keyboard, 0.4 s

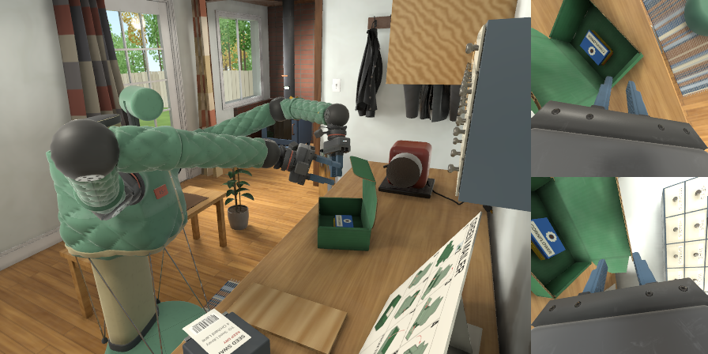R 187 346 967, 95 29 -11, 29 -96 -7, 45. L 235 417 1165, -6 91 -41, -35 37 86, 26. Base. Camera 570, -1 34 94, 100 4 0

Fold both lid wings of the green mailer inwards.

R> a3 r20 s50 i9 q5 j17 x4 L> d12 r38 w13 i1 q16 j7 z11 B 0 0 0.1
